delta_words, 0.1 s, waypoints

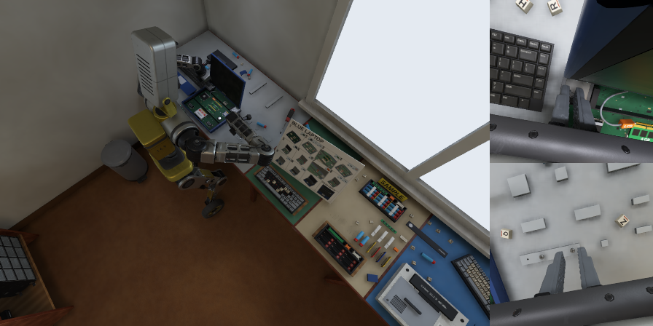R -54 1203 733, 16 98 14, 66 0 -75, 20. L -282 1221 1151, 15 98 14, 66 0 -75, 8. Base. Camera 1268, -2 91 41, 100 2 0

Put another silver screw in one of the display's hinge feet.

R up 1 tipaway 0 L right 2 down 5 away 2 tipaway 0 close 3 B500500500
